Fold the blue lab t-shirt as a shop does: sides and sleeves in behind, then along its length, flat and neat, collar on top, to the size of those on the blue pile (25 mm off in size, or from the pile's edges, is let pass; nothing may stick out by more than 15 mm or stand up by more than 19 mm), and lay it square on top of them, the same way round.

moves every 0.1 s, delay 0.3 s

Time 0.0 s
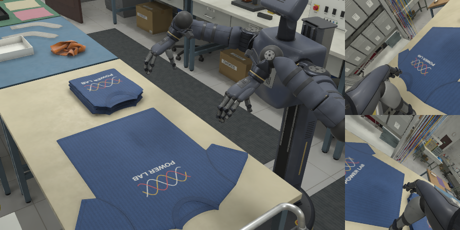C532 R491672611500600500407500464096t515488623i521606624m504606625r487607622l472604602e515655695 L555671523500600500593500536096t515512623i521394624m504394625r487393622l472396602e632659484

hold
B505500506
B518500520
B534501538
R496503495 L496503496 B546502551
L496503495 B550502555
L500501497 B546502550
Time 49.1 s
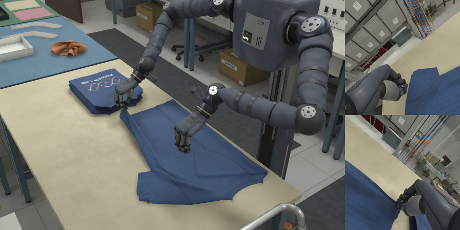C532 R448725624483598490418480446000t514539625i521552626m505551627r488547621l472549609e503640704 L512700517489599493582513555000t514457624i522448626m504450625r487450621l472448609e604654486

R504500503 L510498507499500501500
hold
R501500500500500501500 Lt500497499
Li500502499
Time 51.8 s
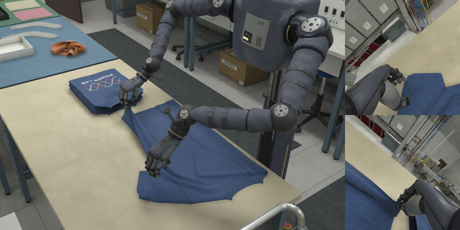C532 R451724626478597486420474446000t514539625i521552626m505551627r488547621l472549609e507639708 L489722510498600499583503555042t515482624i521425625m504425625r487424621l473422609e586658497

L494524497
L498519499
L499514499e495502506
L500507500
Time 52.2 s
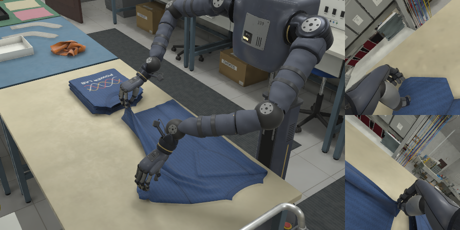C532 R451725626478597486420474446000t514539625i521552626m505551627r488547621l472549609e507639708 L481734507500600500584500555042t515482624i521425625m504425625r487424621l473422609e578661505

L500502500500500500500
hold
hold
L501500500
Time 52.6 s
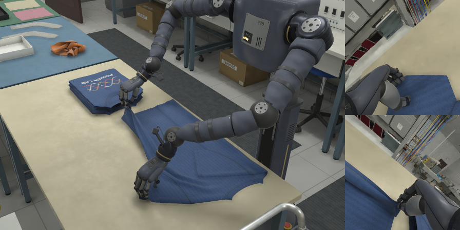C532 R451725626478597486420474446000t514539625i521552626m505551627r488547621l472549609e507639708 L480740506500600500584500555042t515482624i521425625m504425625r487424621l473422609e576663508

L501501500
L500502500
L500503500
L500503500
L500503500
hold
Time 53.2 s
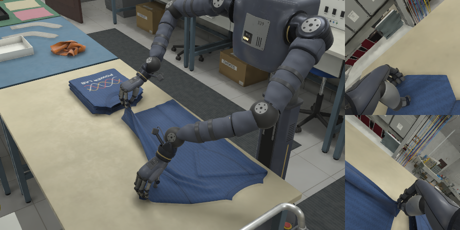C532 R451724626478597486420474446000t514539625i521552626m505551627r488547621l472549609e507639708 L480741506500600500584500555042t515482624i521425625m504425625r487424621l473422609e576663509

hold
Lt500500501
L501503500
hold
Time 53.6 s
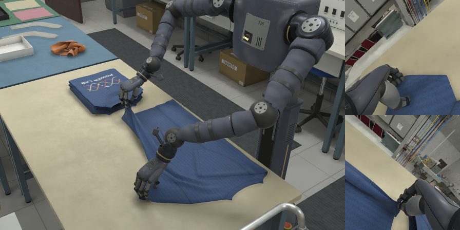C532 R451724626478597486420474446000t514539625i521552626m505551627r488547621l472549609e507639708 L480741506500600500584500555042t515482624i521425625m504425625r487424621l473422609e575663509

hold
hold
Li500499501m501499501
Lt500501500
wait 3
Lt500494500i500507500m499505500r500505500l500506500
L501504500
Li500507500m500506500r500505500
Lt500494500i500508500m500506500r500505500l500505500
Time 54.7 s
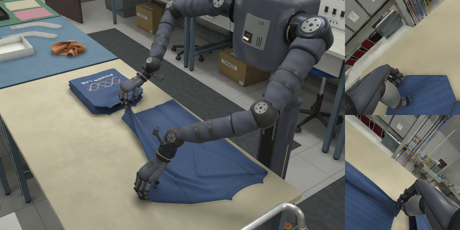C532 R451724626478597486420474446000t514539625i521552626m505551627r488547621l472549609e507639708 L480741506499600500584501555042t515482625i521425626m505425626r487424621l473423609e576663509

Lt500494500i500507500m500506500r500505500l500505500
Lt500494500i500508500m500506500r500505500l500505500
Lt500494499i500508499m500506499r500505500l500505500
Lt500494499i500508499m500506499r500505500l500505500
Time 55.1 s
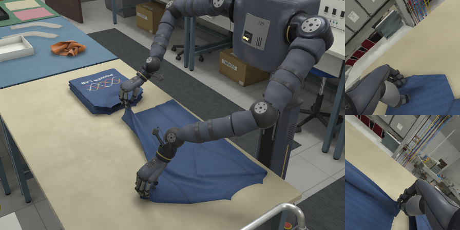C532 R451724626478597486420474446000t514539625i521552626m505551627r488547621l472549609e507639708 L480741506499600500584501555028t515476625i521434626m504432626r487431621l473430609e575663509

Lt500494500i500507500m500505500r500505500l500505500
L501503500i500505500m500504500r500505500l500505500
Lt500495500i500505500m500504501r500505500l500505500
Lt500494499i500506499m500505500r500505500l500505500
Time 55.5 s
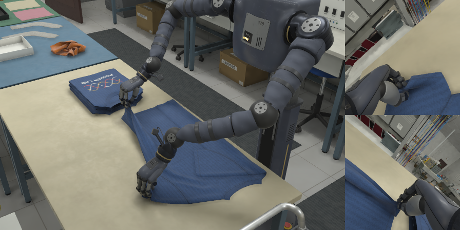C532 R451724626478597486420474446000t514539625i521552626m505551627r488547621l472549609e507639708 L480741506499600500584501555013t515469624i521443625m504439625r487437621l472436609e575663509

L501504499t500493499i500506499m500505500r500505500l500505500
Li500505499m500505500r500505500l500505500
Lt500499500m500505500r500505500l500505500
Lm500505500r500505500l500505500
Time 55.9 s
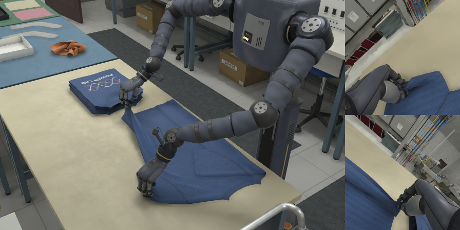C532 R451724626478597486420474446000t514539625i521552626m505551627r488547621l472549609e507639708 L480741506500600500584500555003t515465625i521449626m504445625r487443622l472442609e575663509

Lm500506500r500505500l500505500
Lt502482494i499509496m500504497r500505500
Lt504466485i498517492m501507495
Lt506455476i497524488m501510493
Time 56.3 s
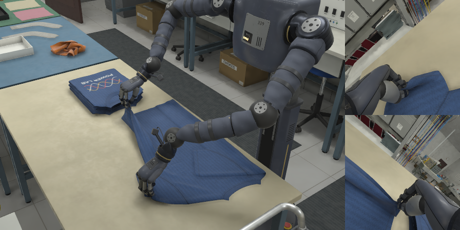C532 R451724626478597486420474446000t514539625i521552626m505551627r488547621l472549609e507639708 L480741506500600500584500555001t515466625i521450626m504449626r487449622l472449609e575663509

hold
hold
L501504499i497526487
L501505499t506458476
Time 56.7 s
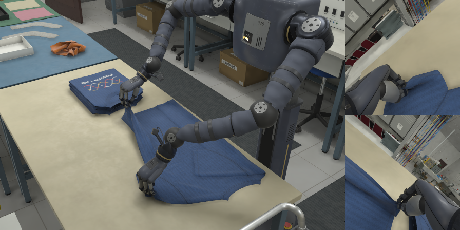C532 R451724626478597486420474446000t514539625i521552626m505551627r488547621l472549609e507639708 L480741506500600500584500555000t515463625i521449626m502451624r487453622l472451609e575663509

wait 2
L501498499
L503495499
L504489498
L506482499500499500500
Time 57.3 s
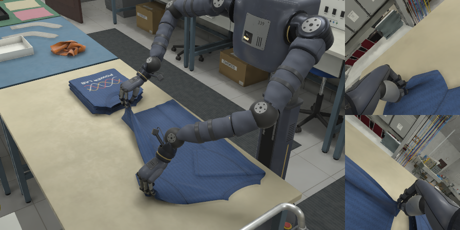C532 R451724626478597486420474446000t514539625i521552626m505551627r488547621l472549609e507639708 L480741506500600500584500555000t515462625i522449626m502453624r487453622l472451609e575663509

L509475501
L512473503499500501500
L515474505498500502500
L517475508499500502500e517493483
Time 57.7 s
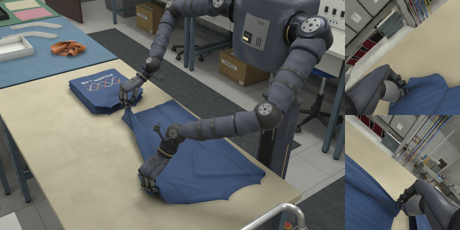C532 R451724626478597486420474446000t514539625i521552626m505551627r488547621l472549609e507639708 L482735506500600500583500555000t515462625i522449626m502453624r487453622l472451609e578662506

L519476509499500502500
L519477510
L520479511499500501500
L520478511498500502500
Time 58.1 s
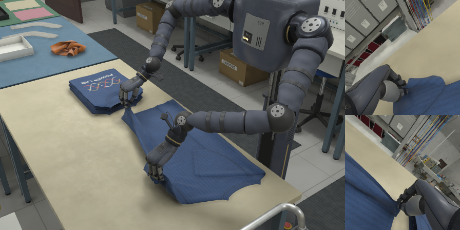C532 R451724626478597486420474446000t514539625i521552626m505551627r488547621l472549609e507639708 L489724508497600498583504555000t515462625i522449626m502453624r487453622l472451609e585660498

L521479512498500503500
L521480513499500503500
L522483513499500502500e514496492
L523484514498500502500e513497493
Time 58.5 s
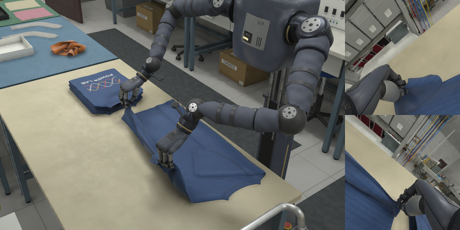C532 R451725626478597486420474446000t514539625i521552626m505551627r488547621l472549609e507639708 L497714513494600495583508555000t515462625i522449626m502453624r487453622l472451609e592658493

L524486515498500502500e513499494
L525489515498500502500e513500496
L522491513498500502500
L518494512
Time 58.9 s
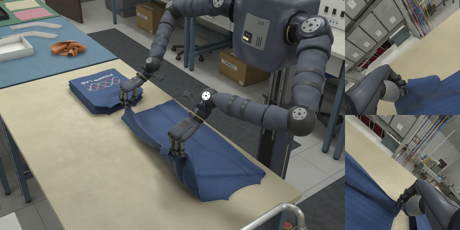C532 R451725626478597486420474446000t514539625i521552626m505551627r488547621l472549609e507639708 L507707519489599493582513555000t515462625i522449626m502453624r487453622l472451609e599657490

L514496509500500501500
L509497506
L505499503
hold
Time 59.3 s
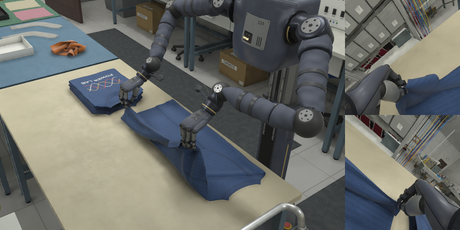C532 R451724626478597486420474446000t514539625i521552626m505551627r488547621l472549609e507639708 L516703524487599491582516555000t515462625i522449626m502453624r487453622l472451609e604658489

hold
hold
hold
hold
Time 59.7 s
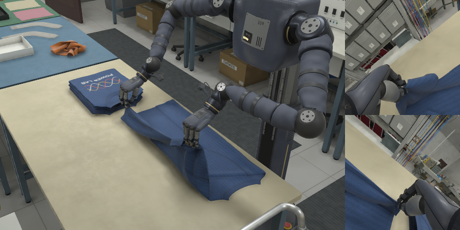C532 R451724626478597486420474446000t514539625i521552626m505551627r488547621l472549609e507639708 L518703525486599491582517555000t515462625i522449626m502453624r487453622l472451609e605658488

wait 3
R501499501 L504500501499500500500
R502499502 L507501503499501501500
R504499504499500500500 L511502504
R505499505 L515502505499500501500
R506498507 L519504507
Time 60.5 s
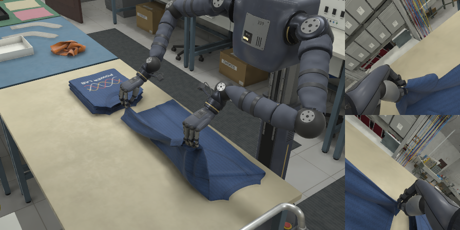C532 R451724626478597486420474446000t514539625i521552626m505551627r488547621l472549609e507639708 L518703525486599490582517555000t515462625i522449626m502453624r487453622l472451609e605658488

R507499508499500501500 L521507509499500502500e512504500
R508500508 L521508510e512504500
R509501507 L521510510499500501500e511506502
R507502507 L519512510
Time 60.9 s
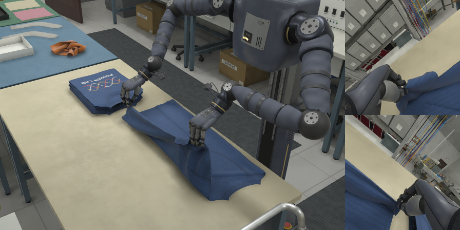C532 R453724628478596485420474446000t514539625i521552626m505551627r488547621l472549609e508637709 L524704528485598489582519554000t515462625i522449626m502453624r487453622l472451609e610660489

R507505506 L518514509
R507506505 L516515508
R507507505 L515516508
R506507505 L513516507
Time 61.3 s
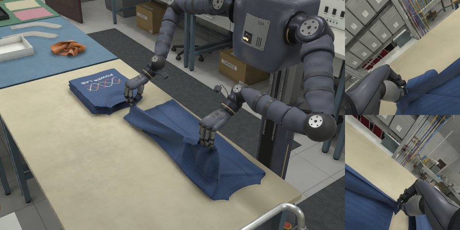C532 R457724632477596485420472447000t514539625i521552626m505551627r488547621l472549609e509635712 L533708532482598488582521554000t515462625i522449626m502453624r487453622l472451609e615662489

R505507504 L510514505
R503505502 L506510504
R502504501 L504507503
R501502501 L502504502
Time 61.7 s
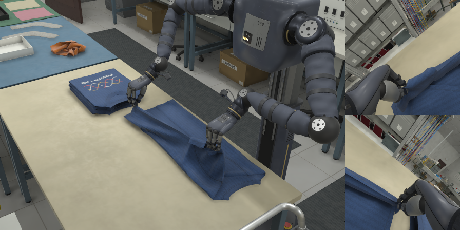C532 R460727634477596485420472447000t514539625i521552626m505551627r488547621l472549609e510636712 L539715535482598488582521554000t515462625i522449626m502453624r487453622l472451609e619665491

hold
hold
hold
hold
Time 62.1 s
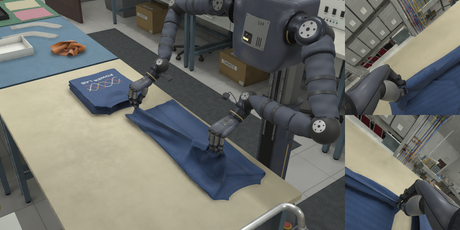C532 R461729634477596484420473447000t514539625i521552626m505551627r488547621l472549609e511637712 L541718537483598488582521554000t515462625i522449626m502453624r487453622l472451609e620667492

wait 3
R500498500 L499497499
R500495500501501499500 L497493498
R500493499 L494489496501500499500e493493495
R500491498501500498500 L492486495e491491494
R498488498502500498500 L489483494501500498500
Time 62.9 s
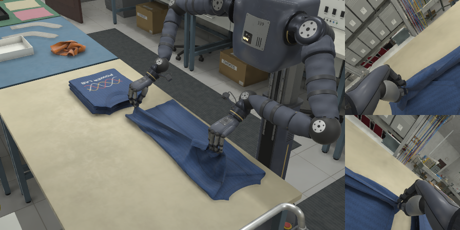C532 R461728635477596485420473447000t514539625i521552626m505551627r488547621l472549609e511636712 L541717536482598488582521554000t515462625i522449626m502453624r487453622l472451609e620667492

R497486498502500498500 L487481493
R497486497502500497500 L485480491501500499500
R496485497502500497500 L484481491501500499500
R495485496502500497500 L483481490501500498500
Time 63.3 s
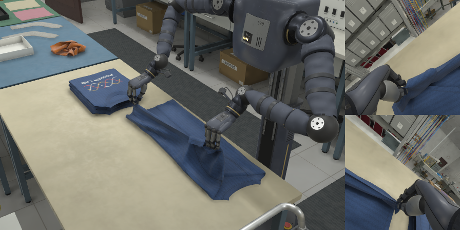C532 R460724634480597487419476447000t514539625i521552626m505551627r488547621l472549609e510633713 L537711534484598489582519554000t515462625i522449626m502453624r487453622l472451609e617664490

R493486495502500497500 L483482490501500498500
R491487494502500497500 L482484489501500499500
R489489493502500497500 L480487488501500499500e488489496
R487494491502500497500 L479493487501500498500e488490496
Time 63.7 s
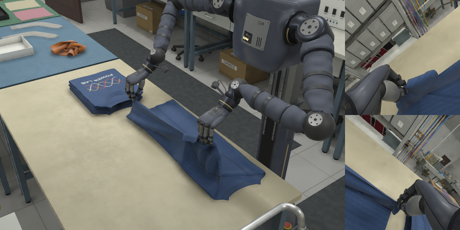C532 R458718632484598490418481446000t514539625i521552626m505551627r488547621l472549609e509630713 L530703530487599491582516554000t515462625i522449626m502453624r487453622l472451609e612660488

R485501489502500497500 L479500486502500498500e490493498
R483508488 L479507486502500498500
R483512489501500498500 L481511487501500498500
R486513491501500498500 L485512490501500499500
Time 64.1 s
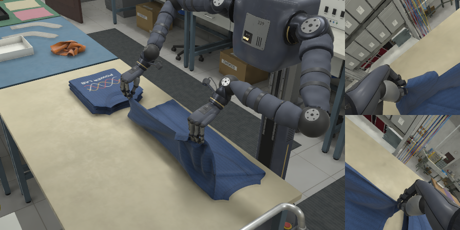C532 R454714629489599493417487446000t514539625i521552626m505551627r488547621l472549609e507630711 L521699525489599492583513555000t515462625i522449626m502453624r487453622l472451609e607656487

R488511492501500499500 L489511492501500499500
R492509494 L492509495
R495507496501500500500 L495507497
L498504498500500500500
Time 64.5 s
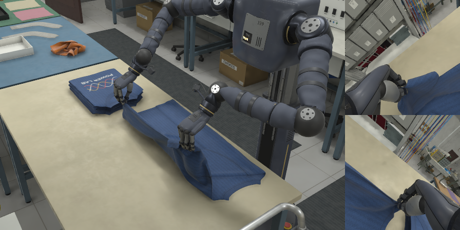C532 R447719625492600495417491445000t514540625i521552626m505551627r488547621l472549609e503636706 L514703520492600495583509555000t515462625i522449626m502453624r487453622l472451609e604656487

R499500500500500500500
hold
hold
R500500500
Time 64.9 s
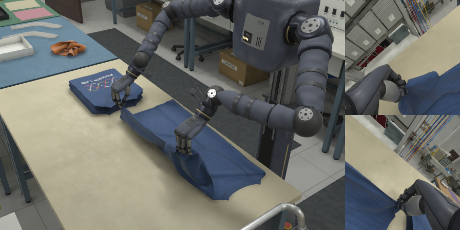C532 R445722623493600496417491445000t514540625i521552626m505551627r488547621l472549609e502639703 L512706519493600495583509555000t515462625i522449626m502453624r487453622l472451609e603656488

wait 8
R498501499 L496503498
R496503497500500499500 L491508495500500499500
R494506495501500499500 L485513491501500499500
R492508493501500499500 L480516489501500499500
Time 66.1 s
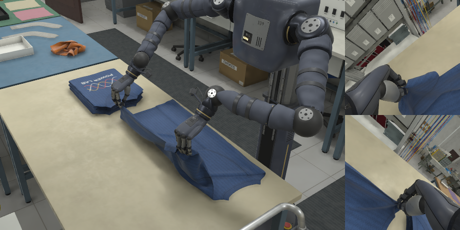C532 R445722623493600495417491445000t514540625i521552626m505551627r488547621l472549609e502639703 L512706519493600495583509555000t515462625i522449626m502453624r487453622l472451609e603656488

R492508493501499498500 L479518488501500498500
R493508493 L479517488e485500506
R492508494501500499500 L479517488501500499500e485500506
R493508494501500499500 L480517489e485502508
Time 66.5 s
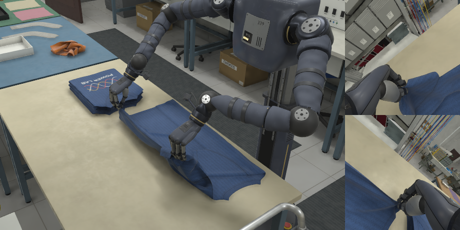C532 R442724622494600496417493445000t514540625i521552626m505551627r488547621l472549609e500641700 L506711516494600496583507555000t515462625i522449626m502453624r487453622l472451609e599658490

R494506495501500499500 L484514491501500499500
R496504496 L489509493
R498502499 L494504497
R500500499500500500500 L499501499
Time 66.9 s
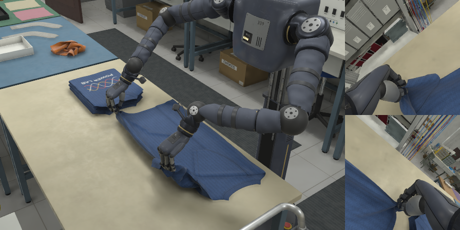C532 R439728619496600497417495445000t513541625i521552626m505551627r488547621l472549609e498644695 L497719511497600498583504555000t515462625i522449626m502453624r487453622l472451609e593658493

hold
hold
L500500500
hold
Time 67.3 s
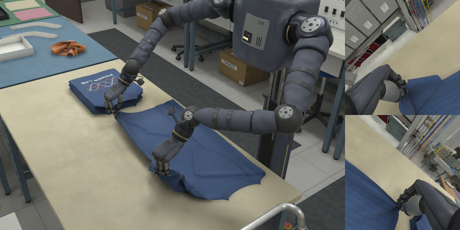C532 R438729618497600498417496445000t513541625i521552626m505551627r488547621l472549609e497645694 L494721509497600498584503555000t515462625i522449626m502453624r487453622l472451609e590659495

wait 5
R501499502 L503498502
R503497503 L506495504
R505495503 L509492506499499501500
R508494504499500501500 L512490508
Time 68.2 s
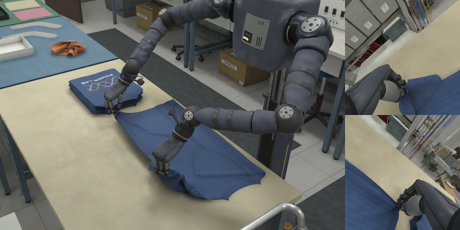C532 R438729618497600498417496445000t513541625i521552626m505551627r488547621l472549609e497645694 L494721509497600498583504555000t515462625i522449626m502453624r487453622l472451609e591659494

R509493507 L516487510499500501500
R510492507499500501500 L518485511499500501500
R511491507499500502500 L519484512499500502500
R512491507499500502500 L519484513e511496493
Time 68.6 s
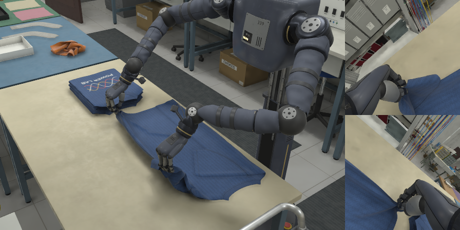C532 R440727619496600498417496445000t513541625i521552626m505551627r488547621l472549609e498644696 L497718511496600497583505556000t515462625i522449626m502453624r487453622l472451609e593659493

R511491508499500501500 L519484513499500501500e509495493
R510492507499500501500 L518484512499500501500
R509493506499500501500 L516486511
R508494505499500501500 L513489509500500501500
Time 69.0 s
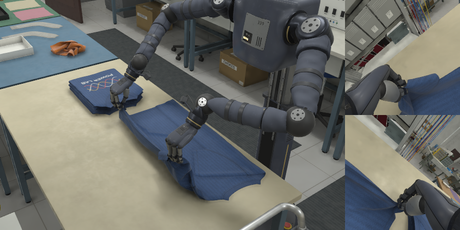C532 R444724622494600496417493445000t513541625i521552626m505551627r488547621l472549609e501641701 L505711517494600496583508555000t515462625i522449626m502453624r487453622l472451609e599658490

R506495504 L510492506
R504497503 L507495504
L503497502
R501500500 L501499501
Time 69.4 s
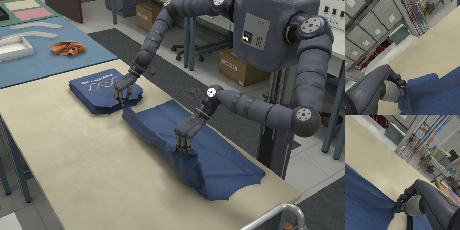C532 R448720625492600495417491445000t513541625i521552626m505551627r488547621l472549609e503637705 L512705521492600495583510555000t515462625i522449626m502453624r487453622l472451609e602657489

L500500500499500500500
R500500500500500501500
L500500500500500500500
hold
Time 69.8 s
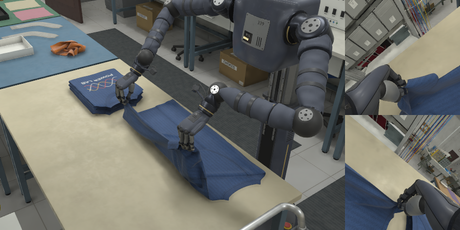C532 R449720626492600494417490445000t513541625i521552626m505551627r488547621l472549609e504636706 L514704522492600495583510555000t515462625i522449626m502453624r487453622l472451609e603657488

hold
hold
hold
hold
hold
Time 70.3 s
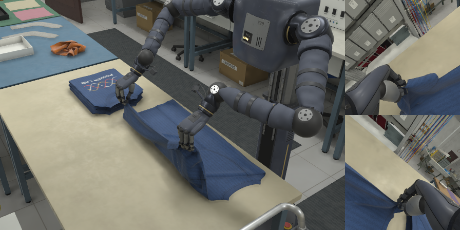C532 R449720626491599494417490445000t513541625i521552626m505551627r488547621l472549609e504636706 L514704522491599494583510555000t515462625i522449626m502453624r487453622l472451609e603657488

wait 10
R503501501 L503502502
R505504503 L505504503
R507507505 L508506505
R509508506499500501500 L510508506500500501500
R512511508 L512511508
R514513510499499501500 L514513509
R515513510499499502500 L515514510499500501500e508506502
